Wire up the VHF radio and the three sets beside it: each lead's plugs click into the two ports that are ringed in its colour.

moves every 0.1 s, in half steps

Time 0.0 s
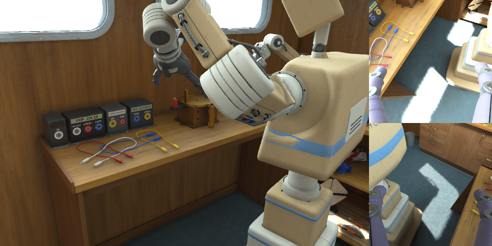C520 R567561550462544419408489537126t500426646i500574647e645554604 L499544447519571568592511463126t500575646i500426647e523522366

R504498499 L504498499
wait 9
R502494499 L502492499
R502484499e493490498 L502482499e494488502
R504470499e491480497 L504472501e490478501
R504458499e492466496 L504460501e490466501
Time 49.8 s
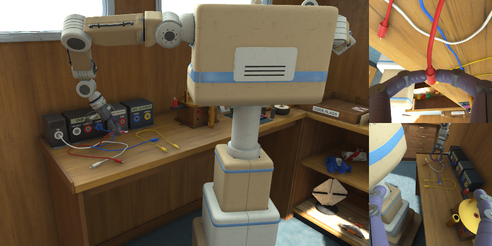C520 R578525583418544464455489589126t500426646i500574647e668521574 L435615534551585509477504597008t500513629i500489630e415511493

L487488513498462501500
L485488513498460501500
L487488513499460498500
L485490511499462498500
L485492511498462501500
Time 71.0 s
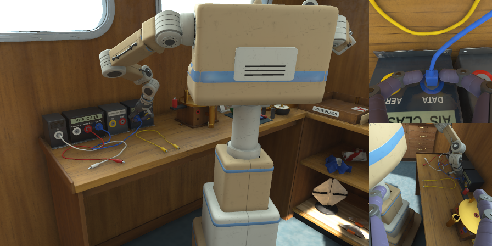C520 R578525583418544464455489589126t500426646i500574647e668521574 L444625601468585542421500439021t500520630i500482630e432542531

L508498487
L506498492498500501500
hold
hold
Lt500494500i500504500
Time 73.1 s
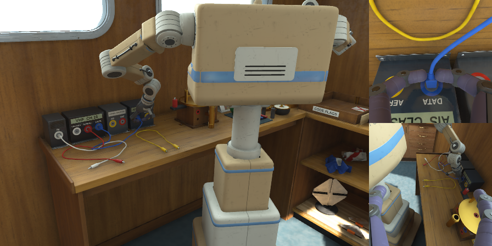C520 R578525583418544464455489589126t500426646i500574647e668521574 L445626599467585541421499439010t500514630i500488631e432542531

L496496506t500485490i500523483
L492496509t500483488i500526480
L491496511t500481486i500528477
L490496514t500479485i500531474
L486496515t500478483i500532472
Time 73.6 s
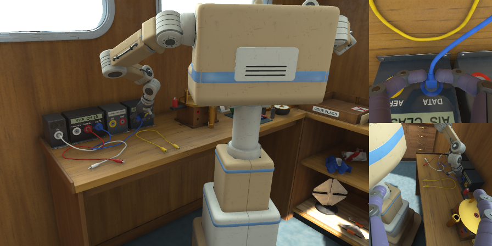C520 R579525583418544464455489589126t500426646i500574647e667521574 L445626599468585541420499440010t500514630i500488631e433542531

L487496517i500532473
L488496515
hold
hold
L493496511t500482488i500526481
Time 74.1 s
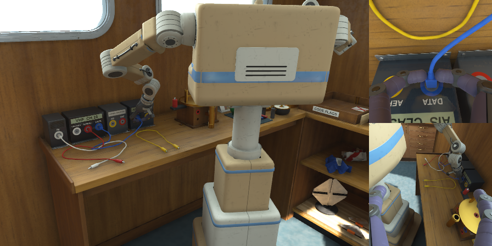C520 R579525583418544464455489589126t500426646i500574647e667520574 L445626600468585541420499440010t500514630i500487631e433542531

L496496506t500494497i500510495
L499496503t500501500i500499500
L503496501t500503500i500497500
Lt500505500i500494501
L500496500t500506500i500492500
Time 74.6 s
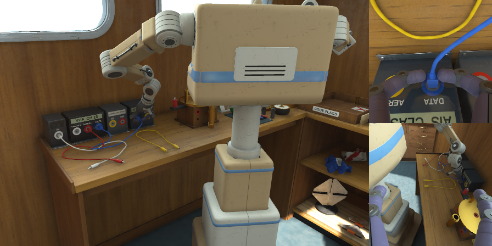C520 R578525584418544464455489589126t500426646i500574647e668521574 L445626600467585541421499439016t500518630i500485631e433542531

Lt500505500i500495500
Lt500501500
Lt500499500
Lt500498500
hold
L503494495
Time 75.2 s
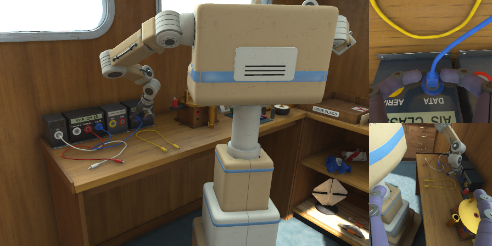C520 R578525583418544464455489589126t500426646i500574647e668521574 L445626600467585541421499439023t500520630i500480631e433542531

L504488492
L507480489e497492505
L513472483t500502500i500498500e497490505
L523464473
L528460465500502500500
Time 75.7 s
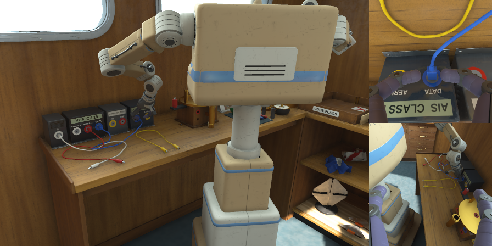C520 R578525583418544464455489589126t500426646i500574647e668521574 L448620597468585542421500439026t500522630i500479631e432541531

L532462462500508500500
L532470470500514500500
L528480484500524500500
L523490499498530501500
L518496509500536500500
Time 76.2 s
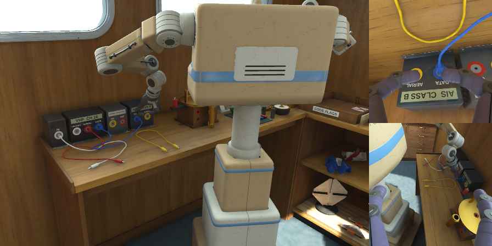C520 R578525583418544464455489589126t500426646i500574647e668521574 L456614591475585546412499453027t500522630i500479631e429539528

L518498515500538500500
L516496516500540500500
L515496514500540500500
L516498509502538499500
L517498507501538497500
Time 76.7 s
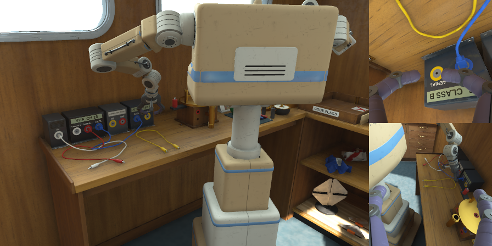C520 R578525583418544464455489589126t500426646i500574647e668521574 L460614596492585552401499487027t500522630i500478631e425535523

L518498504499538498500
L518498503500540500500
L519498500502540499500
L518498498502538499500
L518498496500538500500
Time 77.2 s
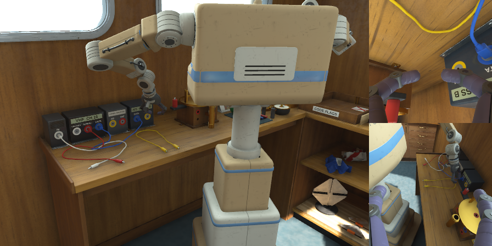C520 R578525583418544464455489589126t500426646i500574647e668521574 L466614596512585551403499523027t500522630i500478631e423533520

L518498496500538500500
L517498494500538500500
L516498492500538500500
L515498489500538500500
L516498486500538500500
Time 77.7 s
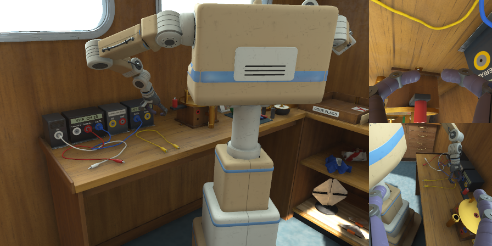C520 R578525583418544464455489589126t500426646i500574647e668521574 L470615595529585544417499556027t500522630i500478631e423532521

L516498484500538500500
L516498484499538498500
L513500481497538499500e504492520
L510498480500538500500
L509498478500540500500
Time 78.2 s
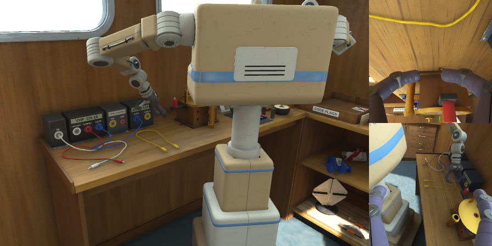C520 R578525583418544464455489589126t500426646i500574647e668521574 L474615591543585531442500581027t500522630i500478631e423530523

L511500475500540500500
L509498476500538500500
L508498474498538501500
L506498473498538501500
L505500471500538500500
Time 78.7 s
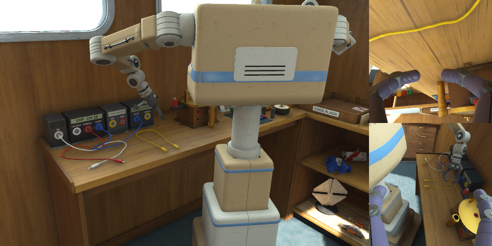C520 R578525583418544464455489589126t500426646i500574647e668521574 L476615584551585513474500597027t500522630i500478631e425530528

L504500469501538502500
L502498468501538502500
L502498468500540500500
L499500466498540501500
L499500465498538501500
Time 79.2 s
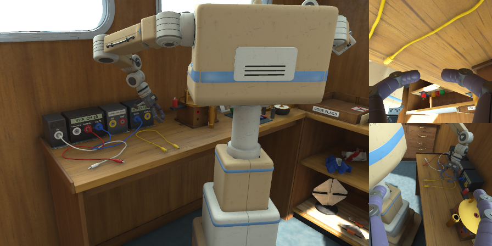C520 R578525583418544464455489589126t500426646i500574647e668521574 L477616575552585495511500599027t500522630i500478631e427528533

L499498465500538500500
L498500463500538500500
L496500461501538502500
L496500457498538501500
L498500456498538501500
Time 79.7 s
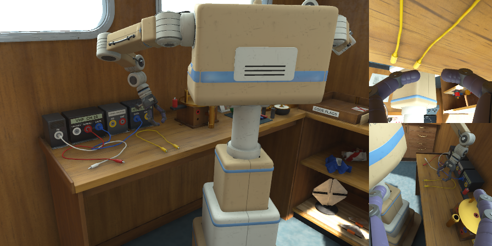C520 R578525583418544464455489589126t500426646i500574647e668521574 L475617565547585477545500589027t500522630i500478631e429527537

L499500454500538500500
L500500449500538500500
L504502442501538502500
L506506437501536502500
L511516439500530500500
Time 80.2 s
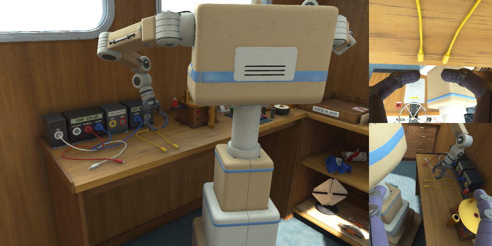C520 R578525583418544464455489589126t500426646i500574647e668521574 L475618550535586463573500569027t500522630i500478631e430527537

L514526447498522501500e508512506
L514536460498514501500
L510538473500506500500
L508530485
L506518492
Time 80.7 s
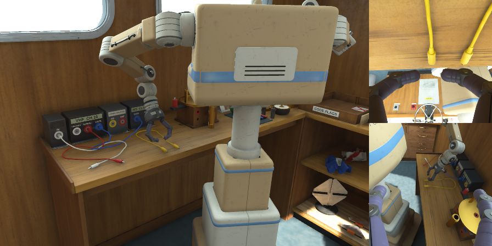C520 R578525583418544464455489589126t500426646i500574647e668521574 L478627541531585458580500560027t500522630i500478631e432532538

L503508495
hold
hold
hold
L503504497
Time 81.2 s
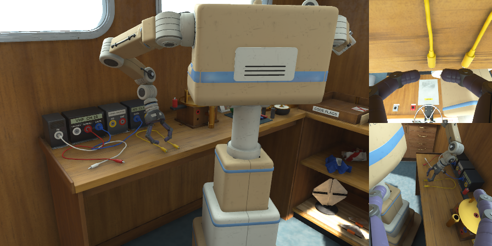C520 R578525583418544464455489589126t500426646i500574647e668521574 L478629541531586458580500560027t500522630i500478631e432533538

L506514494
L509522489502502499500
L511528488
L508528491
L503522495
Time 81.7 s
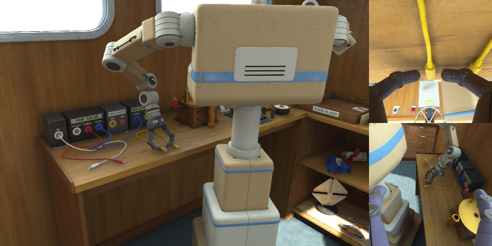C520 R578525583418544464455489589126t500426646i500574647e668521574 L480636539531586458581500559027t500522630i500478631e434537538

L499514496
L499508498
L502502499
hold
Lt500494500i500505500
hold
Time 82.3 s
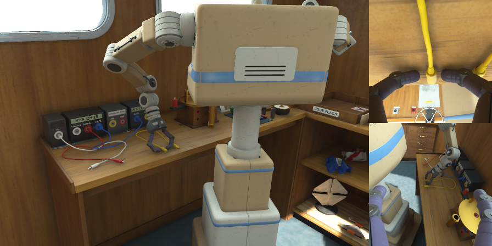C520 R578525583418544464455489589126t500426646i500574647e668521574 L480637539531586459581500559025t500521630i500479630e435538538

hold
Lt500498501i500504501
Li500504501
Lt500498501i500504501
Lt500497500i500505500
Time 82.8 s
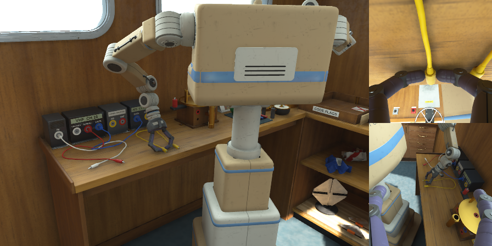C520 R578525583418544464455489589126t500426646i500574647e668521574 L480637539531586459581500559013t500515630i500486630e435538538

Lt500497500i500505500
Lt500498498i500505497
Lt500490493i500517489
Lt500482487i500527478
Lt500485490i500524483
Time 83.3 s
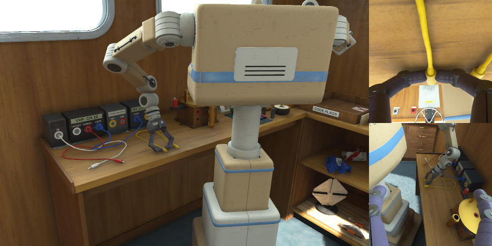C520 R578525583418544464455489589126t500426646i500574647e668521574 L480637539531586459581500559008t500513629i500488629e435538538

Lt500487493i500521487
Lt500491495i500516491
Lt500490494i500517490
Lt500488493i500520487
Lt500491495i500516491
hold
L501494497
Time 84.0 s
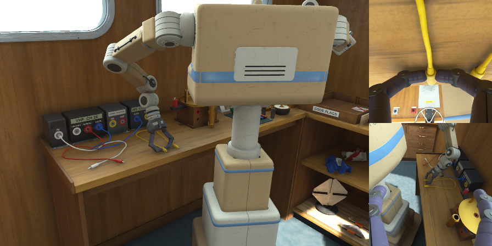C520 R578525583418544464455489589126t500426646i500574647e668521574 L480637539531586459581500559008t500513629i500489630e435538538

L501488497t500489493i500519488
L501472497t500491495i500515491
L499458498
L498446501501496502500
L499440503503492501500
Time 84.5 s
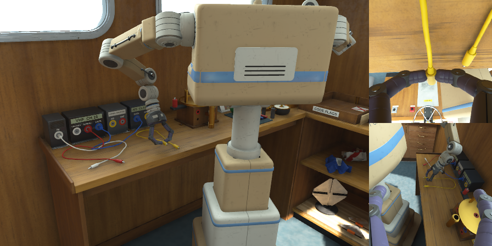C520 R578525583418544464455489589126t500426646i500574647e668521574 L480628539531586460579500561008t500513629i500489630e431533537

L498446507503484503500t500490494i500517489
L497458511504476507500t500487492i500520486
L497472516507470508500t500488493i500519487
L496480518507466508500t500491495i500515491
L494484519507462508500
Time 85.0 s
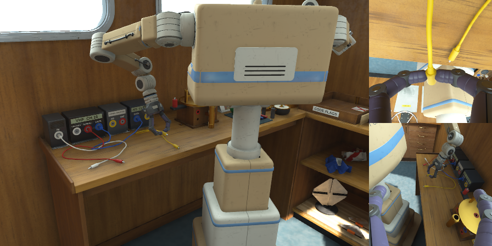C520 R578525583418544464455489589126t500426646i500574647e668521574 L479619544533590474561501579008t500513629i500489630e425527530

L494486521507462508500
L494486521505464509500
L496486520505464509500
L494486521505462509500
L494488521503462509500
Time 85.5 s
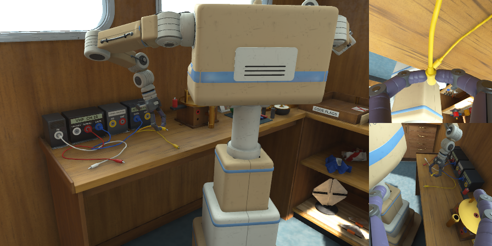C520 R578525583418544464455489589126t500426646i500574647e668521574 L477616550532594490530500595008t500513629i500489630e422525524

L497488522503462509500
L497488522503462508500
L496490520503462508500e498492501
L494490521501462508500
L495490523500462506500
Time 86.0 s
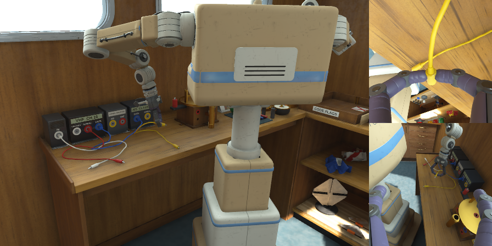C520 R578525583418544464455489589126t500426646i500574647e668521574 L475614557527596501495500600008t500513629i500489630e421523523

L497490522499462504500
L496492520499462504500
L495492523499462504500
L495492523499460504500
L495492523501460502500
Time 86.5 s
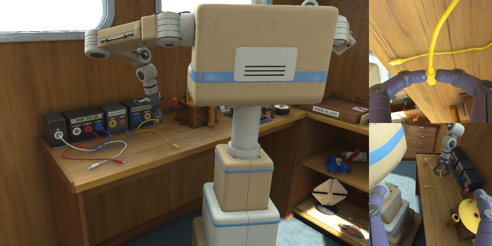C520 R578525583418544464455489589126t500426646i500574647e668521574 L474613564521597509459500591008t500513629i500489630e422523524

L497494522501462502500
L495494523501462502500
L495494523500462500500
L495496523500462500500
L497496522500462500500
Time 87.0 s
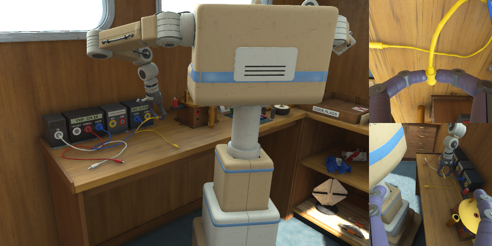C520 R578525583418544464455489589126t500426646i500574647e668521574 L472612571516597516430500571008t500513629i500489630e423524526

L497496522502460499500
L494498521504460499500
L494498521504462499500e506500513
L497498522504462499500
L497498522504462499500
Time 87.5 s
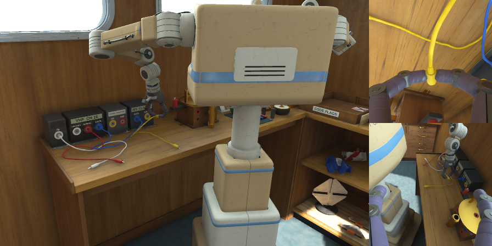C520 R578525583418544464455489589126t500426646i500574647e668521574 L471612578510597523409500541008t500513629i500489630e424525529

L495500523506462498500
L495500523508462497500
L496500520508462499500
L496500520506462500500
L497502522508464499500
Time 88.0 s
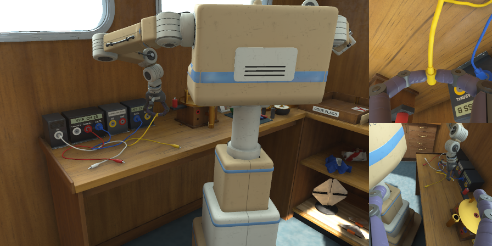C520 R578525583418544464455489589126t500426646i500574647e668521574 L469613584502595531400500507008t500513629i500489630e426527532

L497502522509462501500
L497502522511462501500
L497504522511462501500
L496504520511462503500
L496504520512462504500
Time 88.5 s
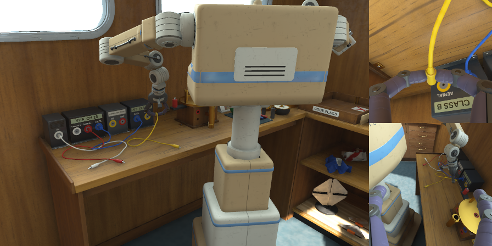C520 R578525583418544464455489589126t500426646i500574647e668521574 L467614591488592539404500471008t500513629i500489630e431531537

L497504522512464504500
L497506522510464505500e536512539
L496508520510466505500
L493512523511468507500t500490495i500517489
L487518525508476506500t500491495i500516490
